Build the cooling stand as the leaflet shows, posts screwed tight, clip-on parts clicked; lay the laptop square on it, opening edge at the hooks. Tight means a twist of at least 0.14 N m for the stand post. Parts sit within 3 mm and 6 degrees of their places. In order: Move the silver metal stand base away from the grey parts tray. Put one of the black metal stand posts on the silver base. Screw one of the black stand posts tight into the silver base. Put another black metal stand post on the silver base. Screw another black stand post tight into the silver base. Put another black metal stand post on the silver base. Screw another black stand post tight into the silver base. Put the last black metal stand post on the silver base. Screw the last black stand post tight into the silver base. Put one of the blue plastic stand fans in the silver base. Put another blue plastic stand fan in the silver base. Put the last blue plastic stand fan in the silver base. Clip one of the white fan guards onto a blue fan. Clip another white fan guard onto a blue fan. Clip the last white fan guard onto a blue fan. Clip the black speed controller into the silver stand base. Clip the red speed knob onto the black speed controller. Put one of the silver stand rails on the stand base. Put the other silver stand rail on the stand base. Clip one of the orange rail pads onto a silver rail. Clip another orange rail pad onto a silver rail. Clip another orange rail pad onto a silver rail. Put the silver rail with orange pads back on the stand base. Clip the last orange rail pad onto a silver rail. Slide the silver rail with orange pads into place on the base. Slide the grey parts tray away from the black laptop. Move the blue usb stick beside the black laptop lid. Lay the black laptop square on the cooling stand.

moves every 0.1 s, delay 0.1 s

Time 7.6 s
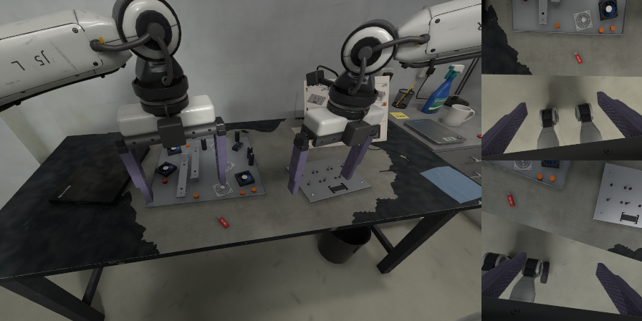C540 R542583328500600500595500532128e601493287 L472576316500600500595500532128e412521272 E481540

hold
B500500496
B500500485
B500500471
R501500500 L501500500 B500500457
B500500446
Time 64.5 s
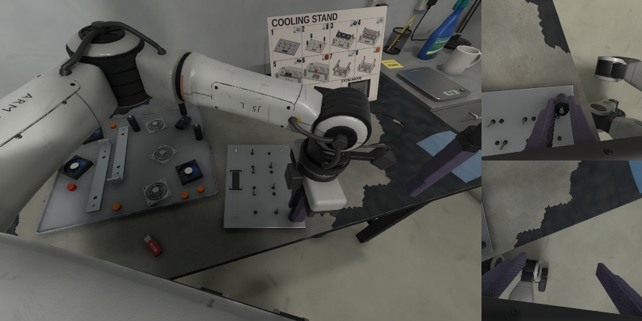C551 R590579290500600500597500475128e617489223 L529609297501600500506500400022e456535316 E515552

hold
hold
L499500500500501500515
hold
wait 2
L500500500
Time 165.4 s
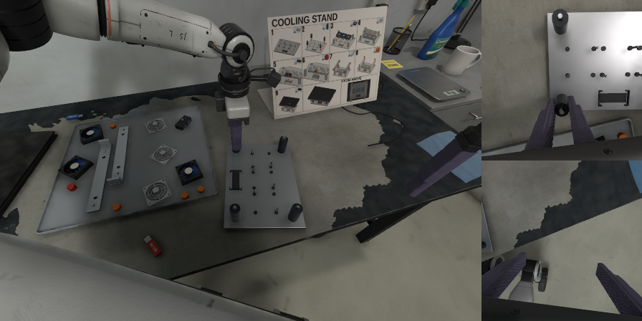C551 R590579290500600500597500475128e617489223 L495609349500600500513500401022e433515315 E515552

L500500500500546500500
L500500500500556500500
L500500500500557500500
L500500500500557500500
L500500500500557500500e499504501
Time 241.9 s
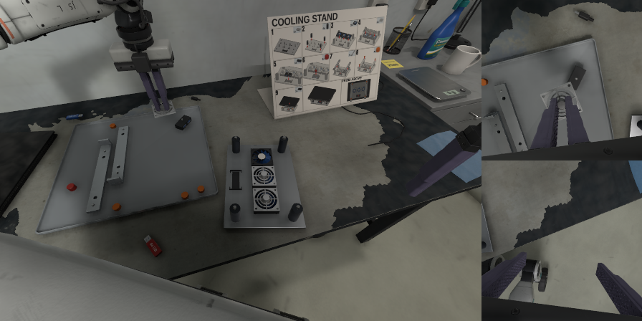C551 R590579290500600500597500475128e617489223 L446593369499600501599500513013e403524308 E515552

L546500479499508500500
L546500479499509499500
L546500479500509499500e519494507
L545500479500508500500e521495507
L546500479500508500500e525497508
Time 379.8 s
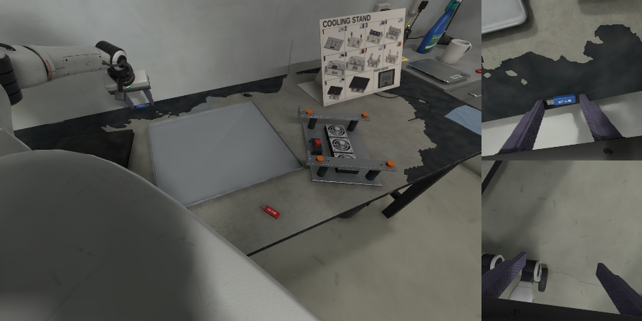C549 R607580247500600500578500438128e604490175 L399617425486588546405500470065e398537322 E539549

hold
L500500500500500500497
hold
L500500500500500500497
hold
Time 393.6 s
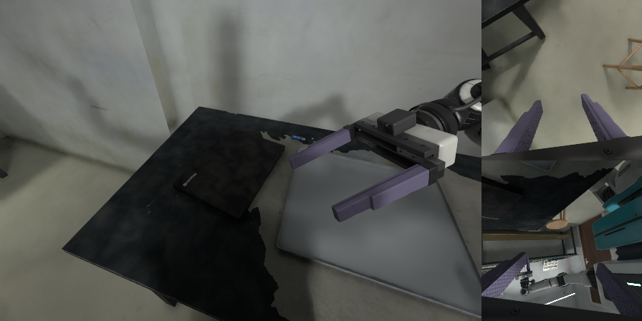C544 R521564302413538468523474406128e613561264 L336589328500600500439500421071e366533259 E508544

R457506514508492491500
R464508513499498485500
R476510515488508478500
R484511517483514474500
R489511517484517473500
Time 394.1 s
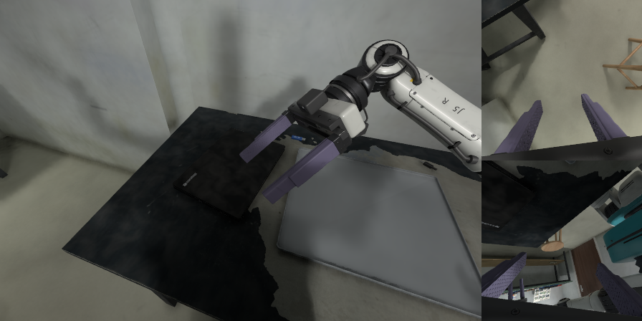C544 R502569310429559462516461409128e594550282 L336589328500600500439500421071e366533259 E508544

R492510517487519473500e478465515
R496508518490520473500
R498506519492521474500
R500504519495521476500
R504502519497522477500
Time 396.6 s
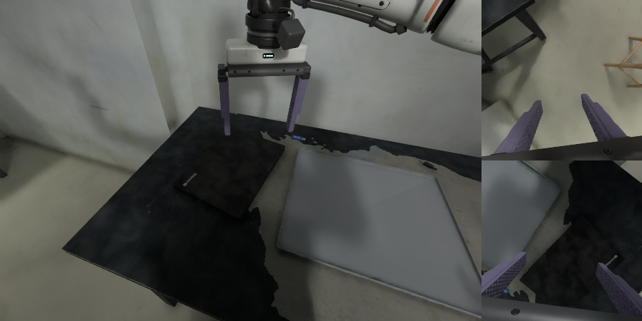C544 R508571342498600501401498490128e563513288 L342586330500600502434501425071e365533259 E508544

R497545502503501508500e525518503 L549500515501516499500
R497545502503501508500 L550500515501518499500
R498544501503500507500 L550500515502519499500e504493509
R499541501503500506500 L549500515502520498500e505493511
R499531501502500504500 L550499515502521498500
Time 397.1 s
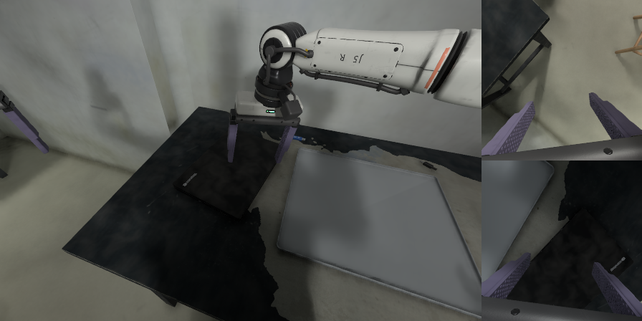C544 R507596343485599506402486490100e574524290 L369585338501600504413503451099e367531262 E508544

R499520500501500502500 L550500514501523498500
R500510500 L550500514501524498500
L550500515502524497500
L549500514502524497500
L550500514501525497500
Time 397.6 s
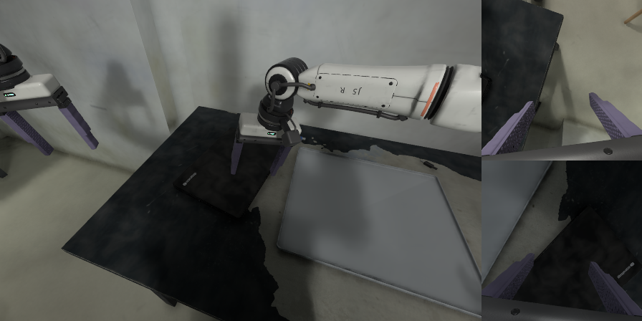C544 R506604343482598508402483490100e575527290 L397585346507600505400507495099e373528273 E508544

L550499514501525498500
L550499514501524498500
L549500514501524497500
L550500514500524497500e526494525
L550500514500523497500
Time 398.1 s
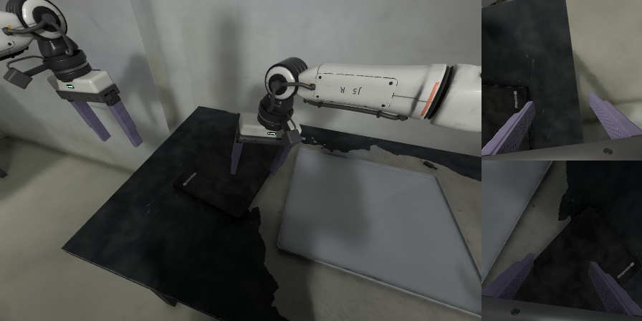C544 R506604343482598508402483490100e575527290 L425585354513599501410511542099e386526288 E508544

L549499514500522498500
L549500513500521498500
L549502513500520498500
L547508513500519498500
L544517512500518498500
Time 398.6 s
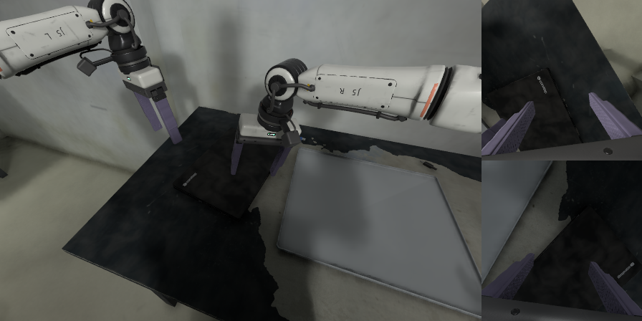C544 R506604343482598508402483490100e575527290 L453586362515599494435515575099e408527302 E508544

L534528510500516498500
L524537507500513499500
L512534504501509499500
L504524501501505499500
L500512500
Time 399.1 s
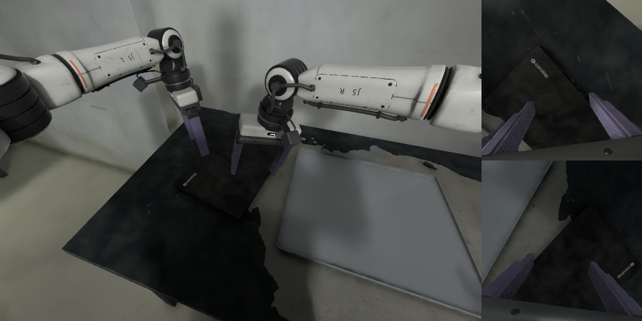C544 R506604343482598508402483490100e575527290 L467602365516598489456517588099e420535307 E508544

L500503501500501500500
R500500500 L500500500
hold
R500502500 L500502500
R499514500 L501514500
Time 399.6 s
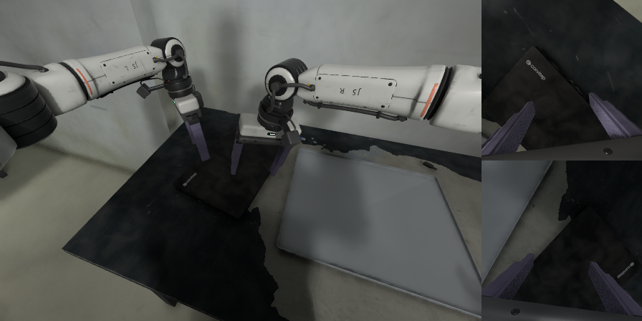C544 R506604343482598508402483490100e575527290 L467604366516598489458517589099e420536307 E508544

R499526500 L502526498
R499527500 L501528499
R500522500 L500522500
R500515500 L500515500
R500510500 L500510500
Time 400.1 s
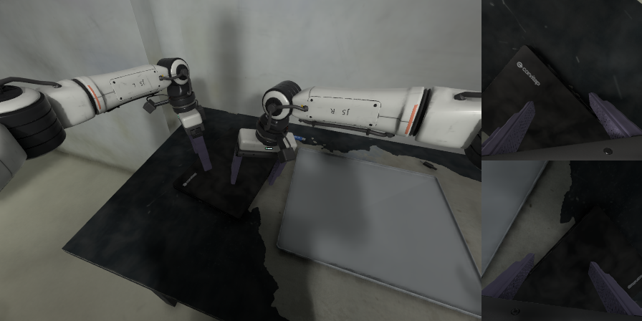C544 R506616343482598507402483490100e574534291 L468616365516598489458517589099e421542308 E508544

R497504502 L503504498
R494501503 L506501496
R492498503501500502500 L508499496500500499500
R492497503502500503500 L510498496499500497500
R490495504502500504500 L513498494498501496500
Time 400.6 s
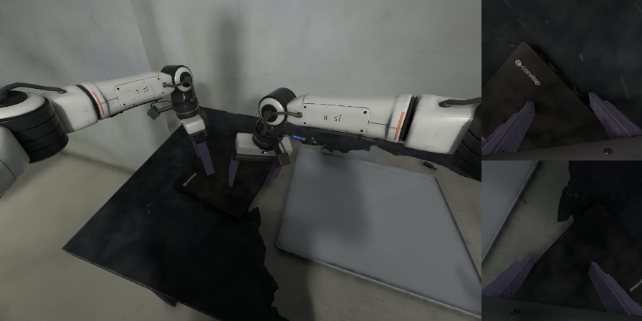C544 R504618344481598508402482490101e573535291 L470618364516598489457517589100e421542307 E508544

R486494505503500505500 L518497492497502495500
R483493506504499506500 L522497490497502494500
R480491506504497506500 L526497489497503493500
R480491506504496506500 L526497488497505493500
R480491506504495506507 L525497488497507493507
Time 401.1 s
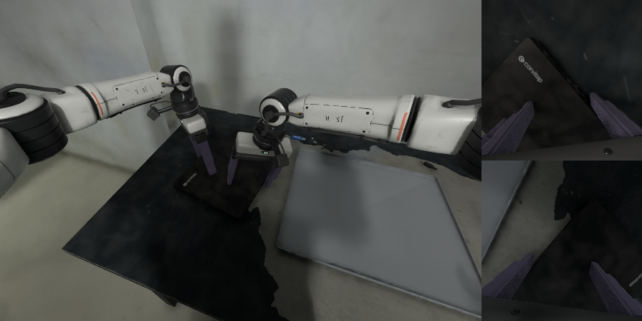C544 R504617344481598509402481495103e573535291 L471617364518598489452519586103e421542307 E508544

hold
R481491505505494507500
hold
hold
hold
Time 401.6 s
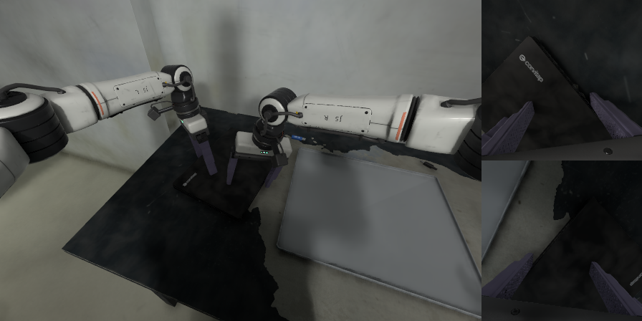C544 R503617344480598509402481495104e573535291 L471617364517598489452519586103e421542307 E508544

hold
R480488507 L526493489
R479484508 L527489489
R479481507 L527486489
R479480507 L526484488
R479482506 L526486488497508491500
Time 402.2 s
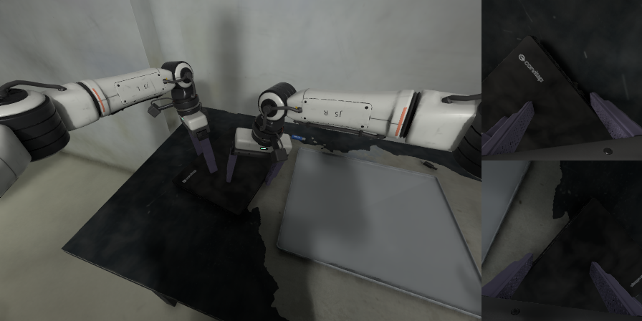C544 R503614344481598508402481496104e572533291 L471615364517598488452519586103e422541307 E508544

R479484507 L526488488
hold
L526492487
hold
hold
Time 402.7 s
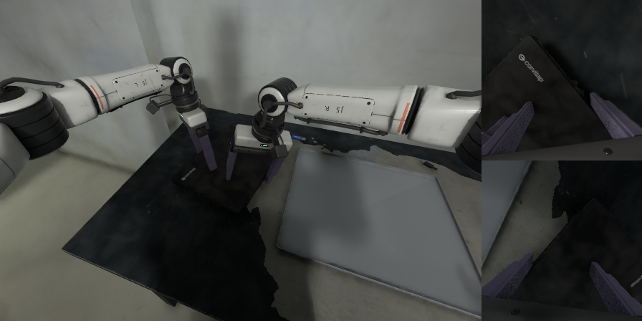C544 R503613344481598508402481496104e572532291 L471613364518598488452519585103e422541307 E508544

R480488506 L526491487
R480486507 L527489487498508492500
R481482507506492508500 L527485487498507492500
R482478507506491508500 L527482486498506491500
R485472506506490507500 L529476484498505491500
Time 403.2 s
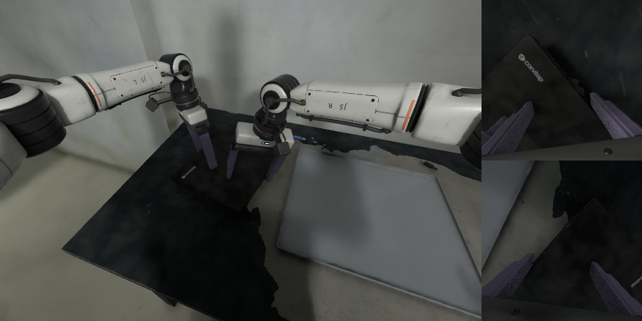C544 R504610344480598508402481494104e574531290 L471610364518598488450519584103e420539307 E508544

R487467506506489507500e503495500 L531470483498504492500e498487500
R492462506506487507500e510488496 L535464482499502492500
R497459505506485508500e515485494 L539461481499501491500
R502458505506484507500 L544460479499500491500
R507461504506482507500 L549462477500498492500
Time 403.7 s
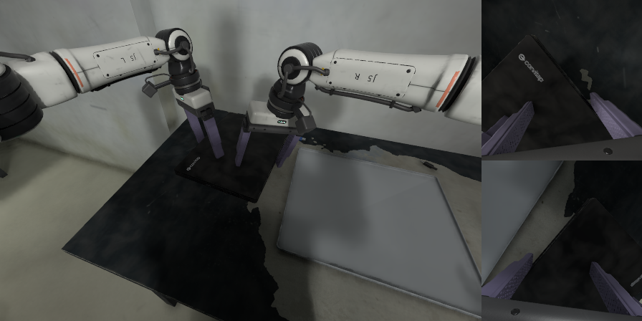C544 R513595345480598506404481482104e580524288 L478595360520598492439519577103e418530306 E508544

R512464504506481508500 L555465476500497492500
R516468503505480508500 L559468476500497491500
R520474503505480507500 L564473476501497491500
R521479502505480507500 L567478476501497491500
R522483501504480508500 L568483477501497491500
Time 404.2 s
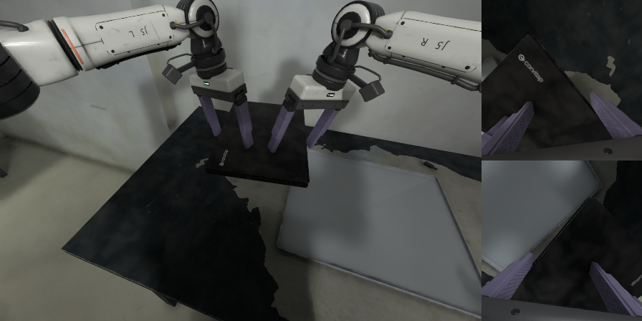C544 R535583347478597504410481460104e592522282 L497583353521598498423517562103e425523307 E508544

R521487500503481508500 L568486479502498492500
R517490499503482507500 L565489481502499492500
R513491499503483507500 L561490482502500491500
R507491499503485508500 L555491485503502491500
R501492498503486508500 L549491488503504492500
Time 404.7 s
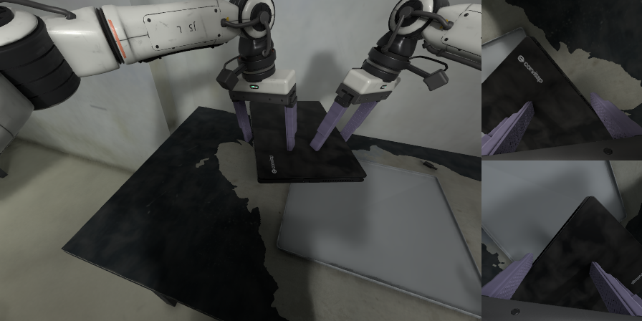C544 R557582348477597501418481445104e601524278 L519582346520598503414517548103e440520307 E508544

R493492498 L541491490503505492500
R487493497502489507500 L535491491
R481493497 L529491493502507492500
R478492497 L526491494502507492500
R476492497 L524492495
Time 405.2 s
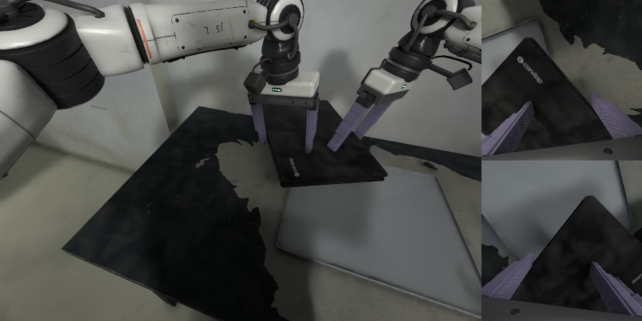C544 R563582348477597500421481442104e603525277 L526582344520598504412516545103e446519307 E508544

hold
hold
hold
B498500496
B492500485
B483500471
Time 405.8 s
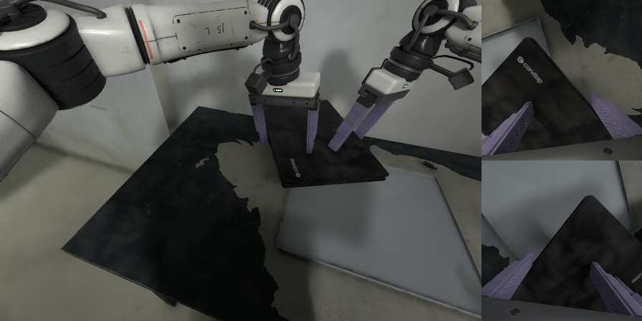C544 R564582348477597500421482442104e603525275 L526582344520598503412516545103e447520306 E508544

R476492495 B475501456
L524490493 B468502445
B464502437
B461502432
R474492496 B461502431
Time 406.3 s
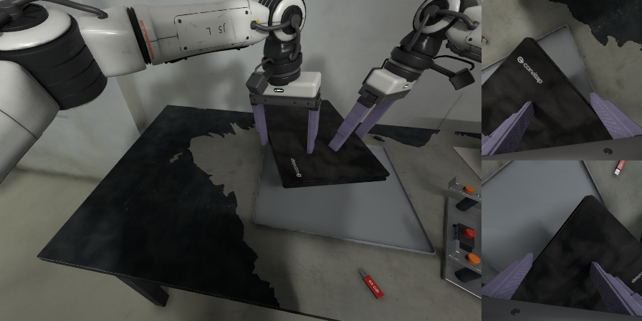C544 R564582348477597501421482442104e604525271 L526582344520598503412516545103e449520306 E508544

R474492496 B463503434
B467502441
B473502452
B480501464
R472493498 L520491497 B488500478
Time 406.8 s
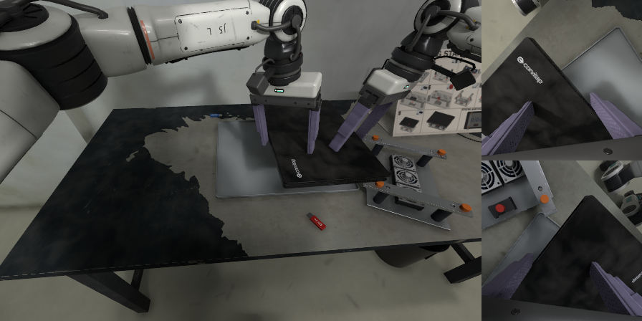C544 R564582348477597501420482442104e604525274 L526582344520598504412516545103e447520307 E508544

L520491497 B497500491
R472493499 L520492497 B507500489
B516500475
R476494497 B524499459
L524491495503508492500 B531498447
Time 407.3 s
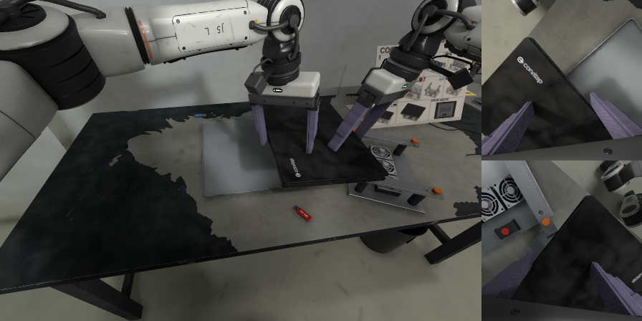C544 R564582348477597501421482442104e605525276 L526582345520598504412517545103e448520309 E508544

B536498438
R475493497 L523492496 B539498433
B539497433
B536497438
B531498446
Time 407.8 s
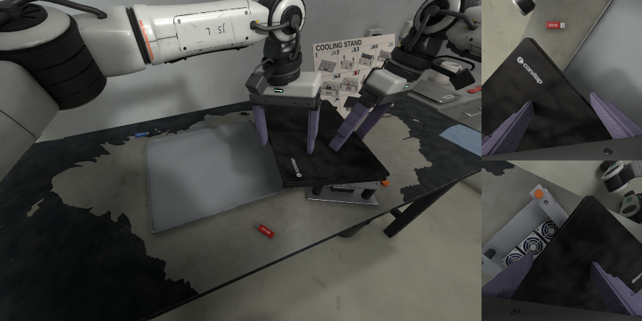C544 R564582348477597501420482442104e605525275 L526582344520598504412516545103e449520309 E508544

B525499457
L520490495 B516500471
R472492497 B507500487
L519490495
hold
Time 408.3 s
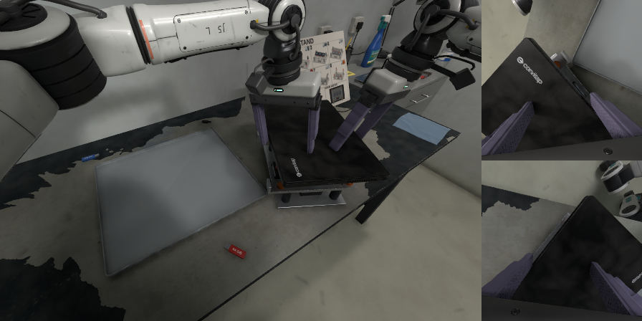C544 R564582348477597501421481442104e603525276 L526582344520598504412516545103e446520306 E508544

hold
R474493497
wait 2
R473493497501491508500 L522492495
R472494496 L523493495
R472496496 L523495495503508491500
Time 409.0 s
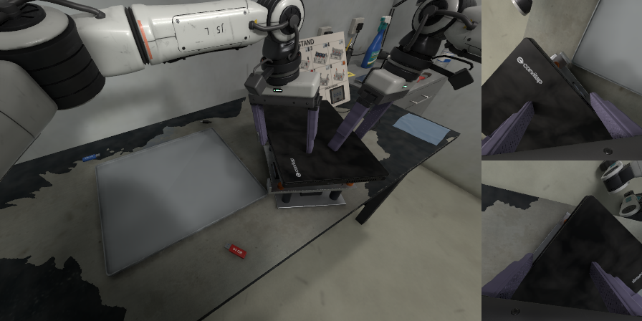C544 R564582348477597500421481442105e603525277 L526582344520598504412516545103e446520307 E508544

R472498496 L523497496
R472501496501492508500 L523499496503509491500
R472503496 L524500496
R472503496 L524501495
R472501496502492508500 L524500495502509491500
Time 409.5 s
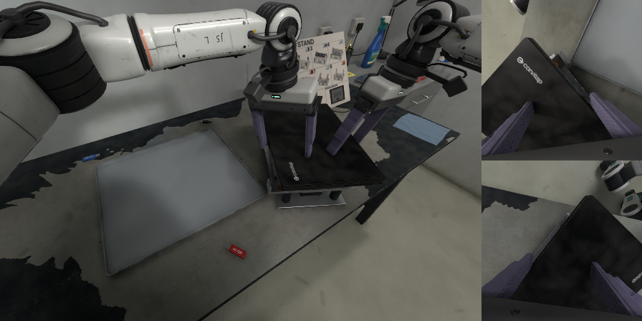C544 R564586348477597501420482443105e603527276 L526586345521598504413516546104e445522307 E508544

R472500496 L524499496
R472499496 L524497496
R472497497 L524495495503508491500
hold
R471493497
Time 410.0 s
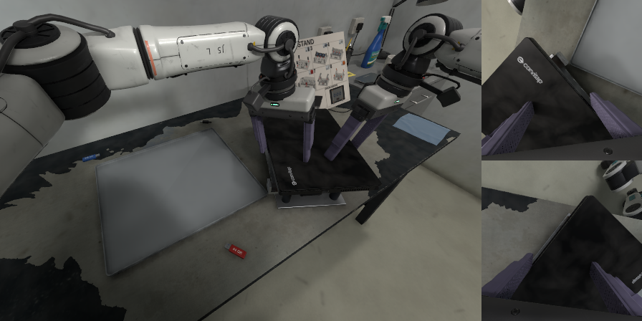C544 R564590348478597501419482444105e604528276 L526590345521598504413517547104e445524308 E508544

L523491495
hold
hold
R471496497 L524494495
R471500497 L524498495503508491500
R472504497502491508500 L524503494
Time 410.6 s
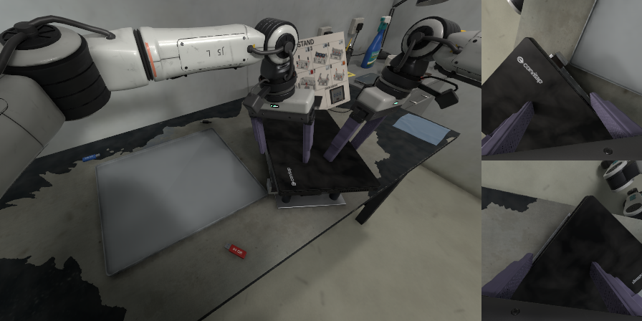C544 R564591348478597501419482444105e604529276 L526591345521598504413517547104e445524308 E508544

R471506497 L524505494
R471505497 L525503495503508491500
R472501497 L525499495
R472497497 L525494495
hold
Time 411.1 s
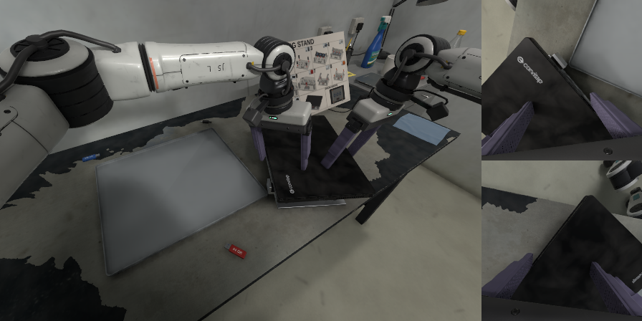C544 R564597348478598502419483444105e605531276 L526597345521598504413517547104e445527308 E508544

L524490495
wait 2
R471494497 L524492495
R471496497 L524494494
R471497496 L524495494
R472497496 L524495494
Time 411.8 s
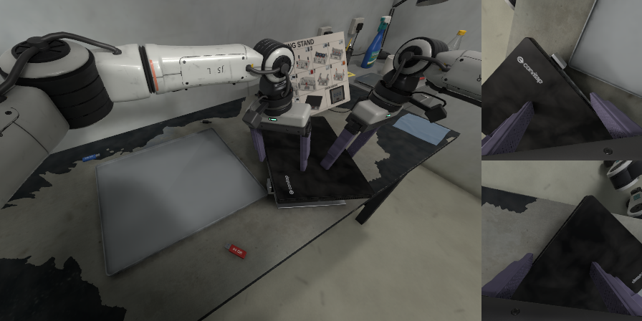C544 R564598348478598502419483444105e605532276 L526598345521598504413517547104e444528308 E508544

R472497496 L524494494
R472496495 L524493494
R472496496 L524494493
R472496496
hold
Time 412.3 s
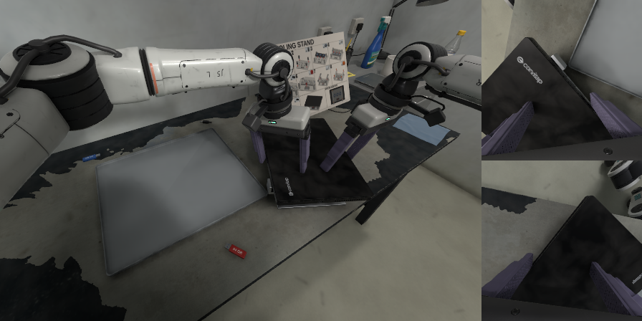C544 R564599347478597502419483444104e606532276 L526599345522597505413517547104e444528309 E508544

hold
R472492497 L524490495
R471488498 L524487495
R471486499 L525485495
R471486498 L524485495
L524487495
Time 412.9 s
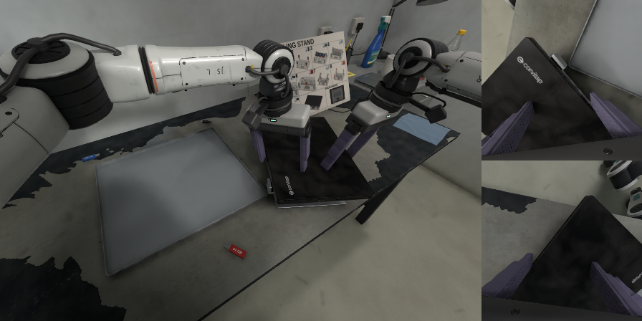C544 R564597348478598502419483444105e605531276 L526597345521598504413517547104e445527308 E508544

hold
hold
L525489495502508491500
hold
L525489495502508491500
R471493497500491509500
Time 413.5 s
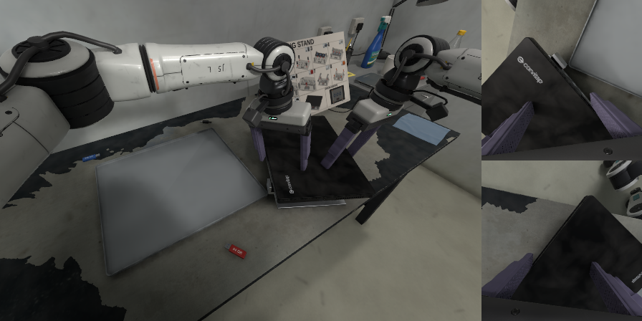C544 R564597348478598502419483444105e605531276 L526597345521598504413517547104e445527308 E508544

L524490495502508491500
L524490495
hold
hold
R471494498503491508500 L525492495503508491500
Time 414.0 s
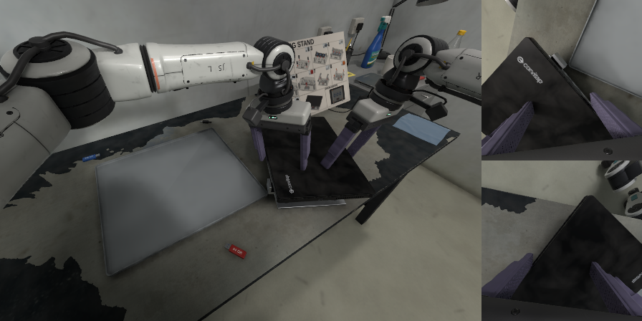C544 R564597348477597501419481445105e604531276 L526597345521598503413517547104e445527308 E508544

R471496498 L525494495504508491500
R472497497 L525495495
R471497496 L524494495
R471497496 L523494494
R472496496 L523493493
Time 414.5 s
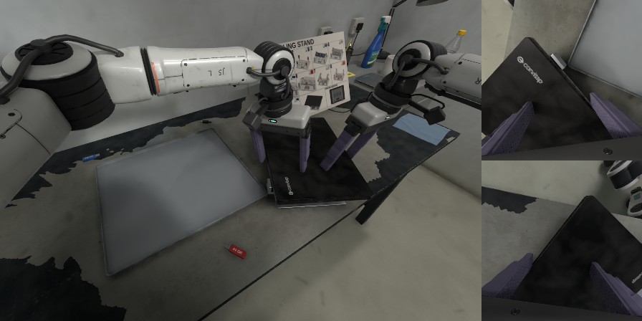C544 R564599348478597502419483444104e605532276 L526599345521598504413517547104e444528308 E508544

hold
R472495496 L524493494
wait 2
R477496497501492507500 L520494495502507493500
R481497497500494506500 L516495497502505494500
R486498498500495504500 L512496498501504496500
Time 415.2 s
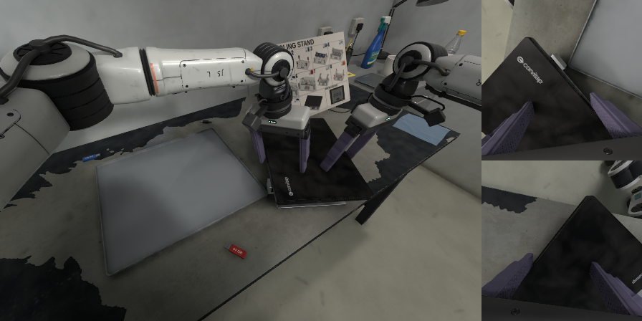C544 R564599348477597503419483444103e606532276 L526599345522598505413517547103e444528309 E508544

R490498498500497503500 L508497500501503497500
R495499499500498501500 L505499501501502498500
R499500500500499500500 L501499502501500500500
R503499500 L497499501
R506496500 L494496501501501500510
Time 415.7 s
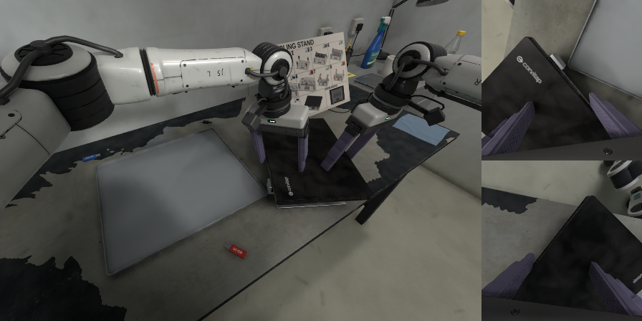C544 R564599348477597502419482444100e605533276 L525599346522598505413517546099e444528309 E508544

R509485500 L491485500
R509473501 L490473500
R510465500 L489465499
R511462500 L489462498
R510467500500501500500 L491467499500500500490
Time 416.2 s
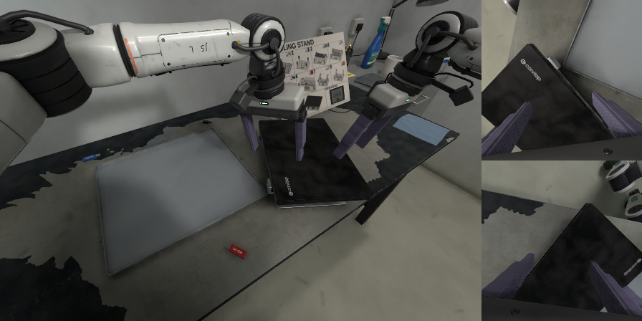C544 R570584348477597503419483444100e606527275 L520584346522598505413517547110e438521308 E508544

R507475500 L493475499
R504487501 L496487500
R501496501 L499496500
R500500500
hold
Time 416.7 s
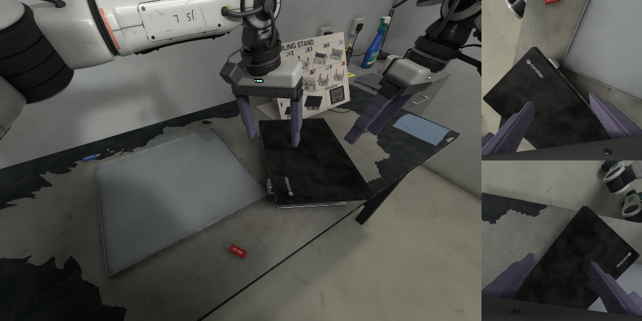C544 R572577348477597503419482444100e605524275 L518577345522597505413517547100e437518307 E508544

hold
hold
hold
hold
L499500500
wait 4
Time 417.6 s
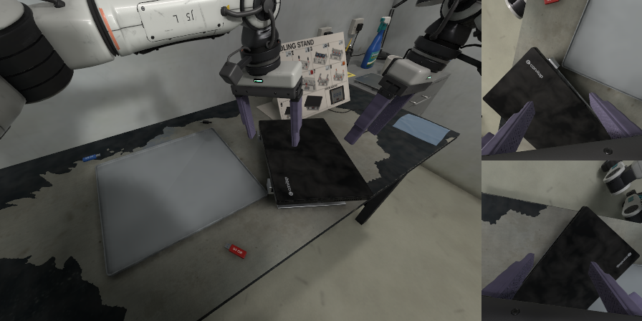C544 R572577348477597503419483444100e605524275 L518577345522598505413517547100e437518307 E508544

hold
hold
hold
hold
hold
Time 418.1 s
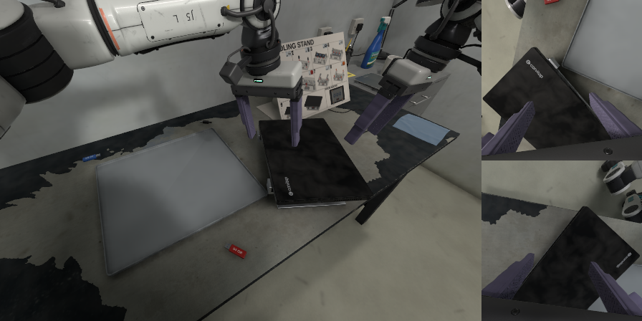C544 R572577348477597503419482444100e605524275 L518577345522598505413517547100e437518307 E508544

done
